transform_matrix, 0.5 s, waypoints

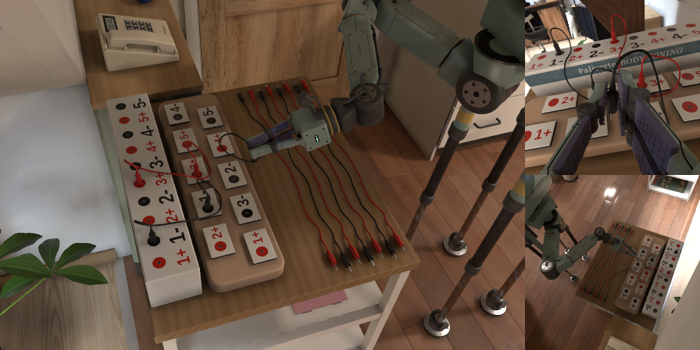R 797 33 147, 95 -3 -30, -8 -98 -17, 11. Base. Camera 1041 749 920, -23 -62 -75, -95 30 4
matrix: 0.289 -0.081 0.954 0.797 -0.190 -0.981 -0.026 0.033 0.938 -0.174 -0.299 0.147; gripper: 0.011
base: 0.000 0.000 0.000

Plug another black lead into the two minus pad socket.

matrix: 0.081 0.027 0.996 0.825 -0.007 -1.000 0.028 0.011 0.997 -0.009 -0.081 0.097; gripper: 0.000
